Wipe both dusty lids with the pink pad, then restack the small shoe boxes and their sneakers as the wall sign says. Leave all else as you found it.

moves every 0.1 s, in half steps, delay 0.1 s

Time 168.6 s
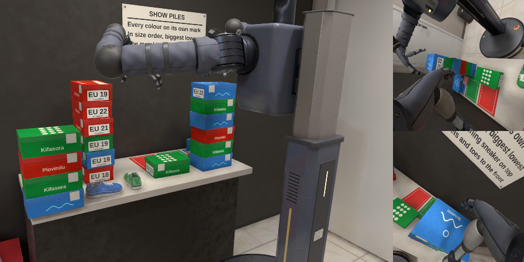C514 R520523605503600496444505583096t515475615i521619616m504620617r488620613l472616593e596486636 L449537572492591541401487508096t515525616i521381616m504381618r488380614l472386595e438511485

L559572510500538498500e502524528
L552578505498538498500
L546582502498538498500
L539590502500538498500
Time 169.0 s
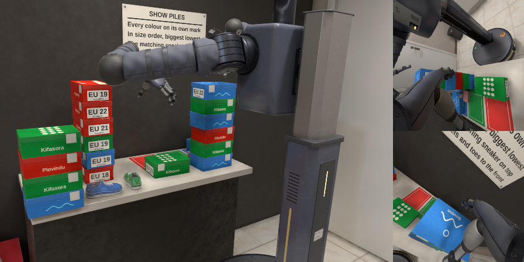C514 R521523605503600496444505583096t515475615i521619616m504620617r488620613l472616593e596486636 L462554574505591541408489537096t515525616i521381616m504381618r488380614l472386595e439517491

L533594503500538498500
L529598502500538498500
L525600501500536498500e513536534
L518604498500536500500e516534535
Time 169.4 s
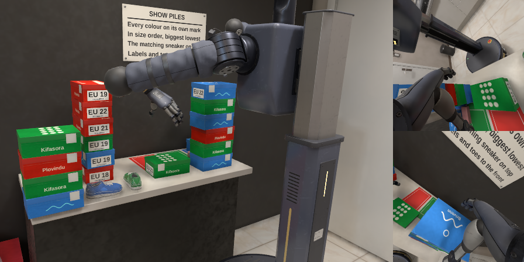C514 R521523605503600496444505583096t515475615i521619616m504620617r488620613l472616593e596486636 L470576575518591537422490562096t515525616i521381616m504381618r488380614l472386595e442527499

L512602497500536500500e520538537
L508584498500528498500e517530531
L503558497500518500500e513522522
L502530498500510500500
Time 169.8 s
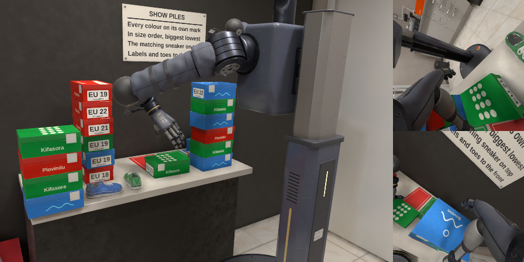C514 R521523605503600496444505583096t515475615i521619616m504620617r488620613l472616593e596486636 L473596574527591531439491579096t515525616i521381616m504381618r488380614l472386595e446533505

hold
hold
hold
hold
hold
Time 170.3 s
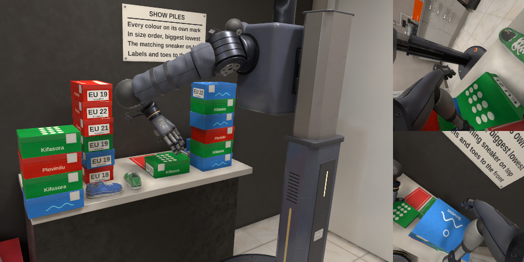C514 R521523605503600496444505583096t515475615i521619616m504620617r488620613l472616593e596486636 L473598574528591531441491580096t515525616i521381616m504381618r488380614l472386595e446534506

R500522498
R500542498t500502501i500496503m500496503r500497503l500497503
R500546500t500504502i500495503m500495503r500496503l500496504
R500538500t500504502i500495503m500495503r500495503l500496504
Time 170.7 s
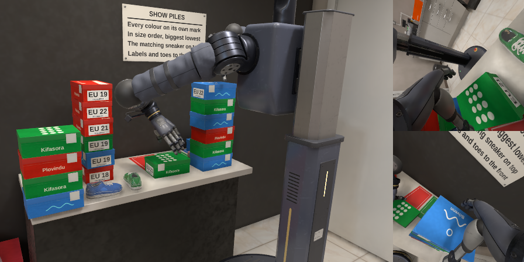C514 R521530605503600496444505583096t515476616i521616618m504617619r488618615l472614595e596490637 L473598574528591531441491580096t515525616i521381616m504381618r488380614l472386595e446534506

R500528500t500503502i500495503m500495503r500494503l500495504
R500516500t500502502i500496503m500496503r500495503l500496503
R500508500t500502502i500496503m500496503r500496503l500491506
Rt500503502i500501500m500495503r500496503
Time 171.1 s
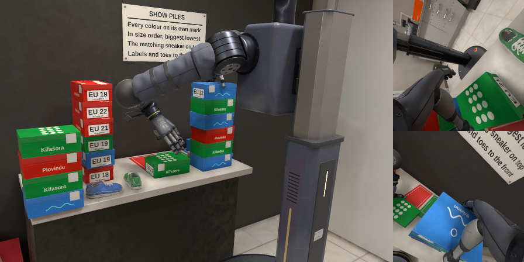C514 R520535605503600496444505583096t515479619i521613621m504611623r488612619l472607600e596492637 L473598574528591531441491580096t515525616i521381616m504381618r488380614l472386595e446534506

Rt500498499m500495503r500495503
Ri500500499m500494502r500494502l500501500
Rm500494501r500494501
Rt500503501i500496502m500499500l500499500
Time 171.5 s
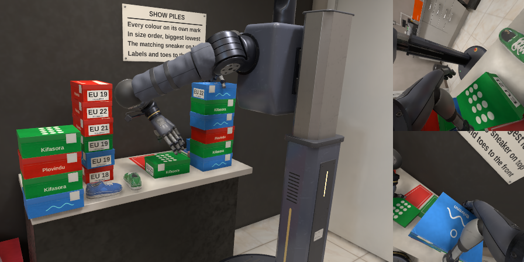C514 R520535605503600496444505583096t515477618i521613620m504605625r488605622l472604602e596492637 L473598574528591531441491580096t515525616i521381616m504381618r488380614l472386595e446534506

Rt500511504i500493503m500498500r500499500
R502490500t500518505i500489504m500497500r500498500l500498501
R501478506498498500500t499520505i500489503m500494501r500496501
R496464528500490500500m500492501r500495501l500498501
